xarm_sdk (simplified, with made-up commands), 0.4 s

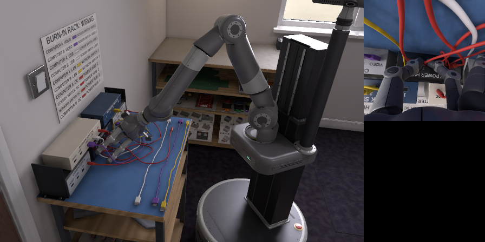R 682 -192 35, 69 -39 -61, 46 89 -4, 4, tips 0 -13 174, 30 124 157, 0 14 178, -30 127 155. Base. Camera 811 856 756, -34 -78 -52, -92 38 3
arm.set_servo_cartesian([682.0, -191.9, 34.8, -175.9, 52.5, 155.8])
arm.set_gripper_position(22)
arm.move_thumb(0.0, -13.1, 174.2)
arm.move_index(30.3, 124.5, 157.2)
arm.move_middle(0.0, 14.2, 177.8)
arm.move_ring(-30.3, 126.7, 154.7)
base.move(0.0, 0.0, 0.0)

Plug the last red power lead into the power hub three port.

arm.set_servo_cartesian([680.7, -190.7, 33.8, -176.0, 52.4, 155.2])
arm.set_gripper_position(0)
arm.move_thumb(0.0, -1.1, 165.6)
arm.move_index(30.3, 126.4, 155.0)
arm.move_middle(0.0, -13.4, 158.3)
arm.move_ring(-30.3, 125.4, 156.5)
